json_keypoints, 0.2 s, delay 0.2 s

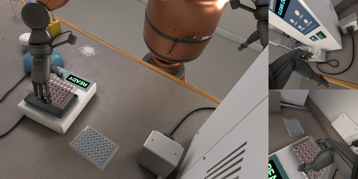R 456 -641 110, -4 24 -97, 92 -38 -13, 81, tips 19 -4 104, 19 97 101, 2 85 105, -14 80 102. L 547 -65 267, 0 0 -100, -100 0 0, 81, tips 13 10 103, 18 -89 104, 3 -89 105, -11 -90 102. Camera 890 -562 630, -59 25 -77, 24 96 13
{"right": {"points": [460.9, -669.1, 226.1, 410.3, -621.5, 116.1, 502.3, -659.9, 103.1], "thumb": [18.9, -3.6, 103.9], "index": [18.6, 97.0, 100.6], "middle": [1.8, 85.4, 104.8], "ring": [-13.9, 80.0, 102.2]}, "left": {"points": [547.5, -65.3, 386.9, 497.2, -65.2, 266.9, 597.8, -65.3, 266.8], "thumb": [12.6, 10.3, 103.3], "index": [17.8, -89.0, 104.3], "middle": [3.3, -89.5, 105.3], "ring": [-10.6, -90.1, 102.1]}}

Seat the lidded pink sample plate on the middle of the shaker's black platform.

{"right": {"points": [461.3, -666.7, 215.5, 414.1, -625.5, 104.1, 494.6, -658.7, 92.4], "thumb": [12.1, 26.6, 103.0], "index": [18.6, 96.0, 101.1], "middle": [3.2, 74.4, 105.2], "ring": [-10.6, 57.5, 101.0]}, "left": {"points": [547.5, -65.2, 386.9, 497.1, -65.2, 266.9, 597.7, -65.2, 266.9]}}
